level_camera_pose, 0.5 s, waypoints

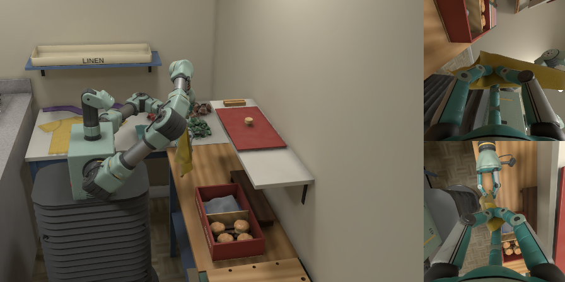R -78 770 1615, 7 94 33, 91 8 -42, 0, tips 0 -6 147, 5 2 148, -4 8 149. L -73 962 1648, 16 14 -98, 51 -86 -4, 9, tips 0 12 147, 11 -7 147, -12 -7 147. Base. Camera 1156, 2 49 87, 100 -4 0
R480693654507594533591508458000t500500500i500500500m500500500 L482741662516514402551414496009t500500500i500500500m500500500 B500500500

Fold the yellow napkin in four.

R480693654507594533591508458034t500524484i469483474m529478474 L481741662516514402551414496000t500490499i490506499m507504500
